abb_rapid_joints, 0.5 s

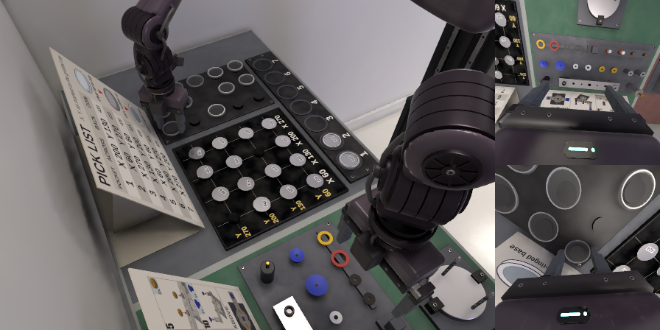R joints 65 38 -104 58 -55 -2 66, 519 -321 27, 0 0 -100, -71 71 0, 50. L joints 101 62 -117 113 -73 -2 139, 417 286 236, 0 0 -100, 0 100 0, 110. Torso joints 945. Base. Camera 658 396 742, -28 -55 -79, -88 47 -2
T_ROB_R: MoveAbsJ [65.0,38.2,-103.6,57.7,-55.0,-1.7,66.4], vmax, fine, tool0;
T_ROB_R: g_MoveTo 49.9;
T_ROB_L: MoveAbsJ [101.5,62.4,-116.8,113.3,-72.5,-1.7,139.5], vmax, fine, tool0;
T_ROB_L: g_MoveTo 110.0;
Set_torso [944.9];
Set_base [0.0,0.0,0.0];

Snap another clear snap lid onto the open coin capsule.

T_ROB_R: MoveAbsJ [66.5,46.2,-102.1,76.7,-57.8,-9.1,74.7], vmax, fine, tool0;
T_ROB_R: g_MoveTo 41.6;
T_ROB_L: MoveAbsJ [101.5,62.5,-116.9,113.4,-72.5,-1.7,139.5], vmax, fine, tool0;
Set_base [-0.1,-0.2,0.0];
